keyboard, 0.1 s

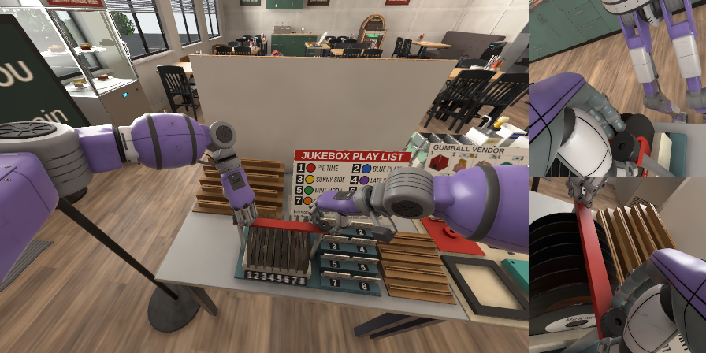R 163 422 266, 1 100 0, -74 1 68, 36, tips 15 21 124, 21 74 126, 4 72 125, -13 70 122. L -73 420 295, 0 100 0, -52 0 86, 36, tips 16 -21 124, 21 -73 126, 4 -72 125, -12 -68 122. Base. Head 6 42. Camera 637, 0 67 74, 100 0 0

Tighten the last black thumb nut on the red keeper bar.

R> w1 q7 z2 L> q7 ring 0 -5 0
